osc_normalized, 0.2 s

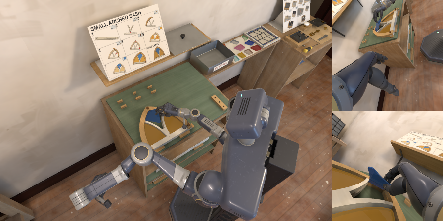R 526 -215 90, 74 20 -64, 62 15 77, 4, tips 14 37 123, 23 54 125, 5 57 125, -10 43 56, -22 42 51. L 520 341 140, -1 0 -100, -9 100 0, 96, tips 15 12 123, 21 -106 124, 4 -106 125, -13 -107 122, -28 -104 102. Base. Camera 145 538 1314, 23 -53 -81, -89 -45 4

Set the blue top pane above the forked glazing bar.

[0.000, 0.001, -0.039, -0.063, 0.200, -0.001, 0.55, 0.002, -0.069, 0.001, -0.001, 0.068, 0.000, 0.000, 0.050, -0.001, 0.002, 0.000, 0.017, -0.003, 0.000, 0.007, 0.000, 0.000, 0.000, 0.000, 0.000, 0.000, -1.00, 0.000, 0.000, 0.000, 0.000, 0.000, 0.000, 0.000, 0.000, 0.000, 0.000, 0.000, 0.000, 0.000, 0.000, 0.000, 0.000, 0.000, 0.000]
